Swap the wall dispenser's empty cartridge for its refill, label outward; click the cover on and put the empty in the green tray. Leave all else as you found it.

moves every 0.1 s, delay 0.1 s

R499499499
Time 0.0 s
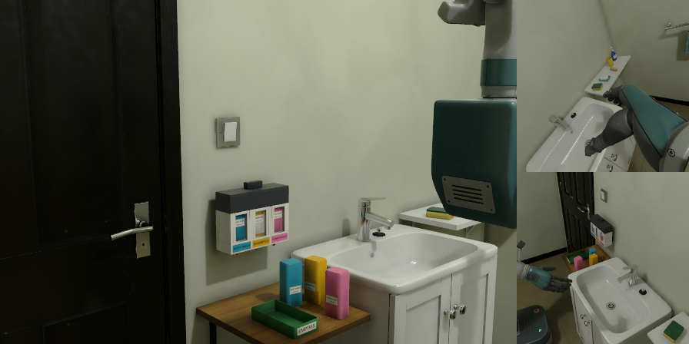C509 R683547649430554546556503583096t515488623i521606624m504606625r487607622l472604602e707583551

B505500500
B516499500
B531498500
B541498501
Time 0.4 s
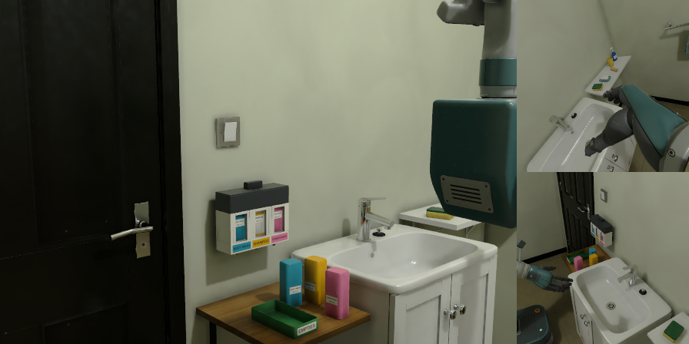C509 R681547652429553547556503582096t515488623i521606624m504606625r487607622l472604602e705583555

B542498501
B532498501
hold
hold
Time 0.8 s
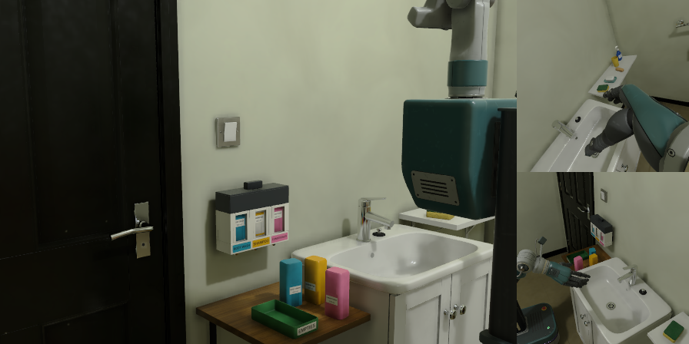C509 R672548667430554546556503583096t515488623i521606624m504606625r487607622l472604602e697583567

hold
hold
hold
hold
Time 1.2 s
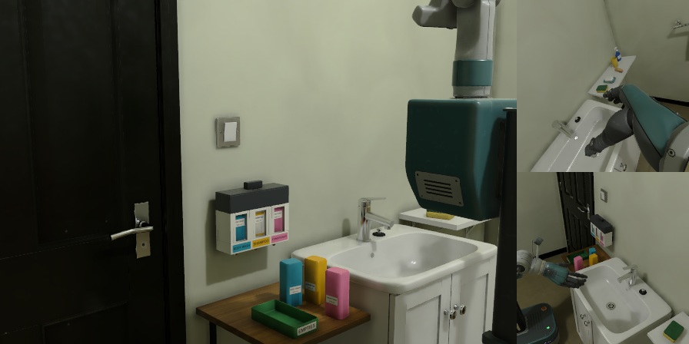C509 R674547663429554546556503583096t515488623i521606624m504606625r487607622l472604602e698583566

hold
hold
hold
hold
